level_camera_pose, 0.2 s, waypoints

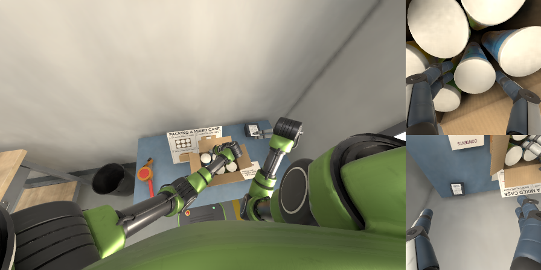R 360 617 374, -8 91 41, -99 -3 -12, 126, tips 0 -83 140, 12 83 142, -12 83 141. L 99 874 340, 0 100 3, -87 -2 50, 74, tips 0 46 145, 12 -44 147, -12 -45 147. Base. Camera 1113, 0 86 51, 100 0 0
R590654344492591541401497488126t500500500i500500500m500500500 L525719335500600503413498550074t500500500i500500500m500500500 B500500500

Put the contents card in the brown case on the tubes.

R590655345490589544401493491126 L525718335500600503413498550073t500499500
